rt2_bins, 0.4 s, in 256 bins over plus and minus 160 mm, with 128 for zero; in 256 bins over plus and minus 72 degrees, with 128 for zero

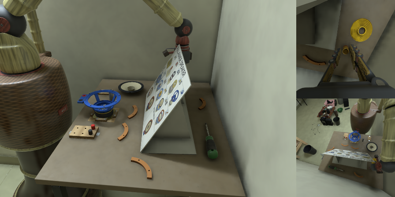R 673 341 49, 0 1 -100, -50 87 0, 33. Camera 828 -681 539, -26 83 -49, 95 30 -1

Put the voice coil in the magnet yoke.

0 128 128 128 128 128 128 217
